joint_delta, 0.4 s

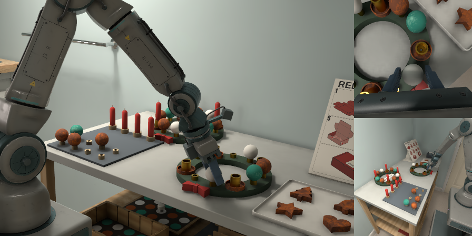R joints 11 19 -32 125 35 18 -32, 439 -297 47, 32 -25 -92, -61 -79 0, 52. Torso joints 395. Base. Camera -449 -787 491, 79 55 -28, 58 -82 3

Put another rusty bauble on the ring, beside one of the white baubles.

R419461421485414552588500
